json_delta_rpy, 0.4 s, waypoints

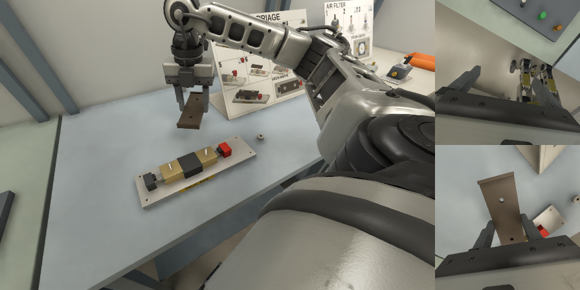R 435 -292 95, 0 0 -100, -76 -65 0, 56. L 271 330 156, 1 1 -100, 0 -100 -1, 110. Base. Head -44 45. Camera 99 -57 349, 51 -49 -71, -69 -72 0

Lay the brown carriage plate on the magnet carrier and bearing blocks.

{"right": {"position": {"x": -75.8, "y": 76.0, "z": 0.6}, "rotation": {"roll": 0.1, "pitch": 0.4, "yaw": -41.4}, "grip": 0.41}, "left": {"position": {"x": -0.3, "y": 0.0, "z": -0.5}}, "base": {"forward": -0.1, "left": 0.0, "turn_left": 0.0}, "head": {"pan": 0.1, "tilt": 0.0}}
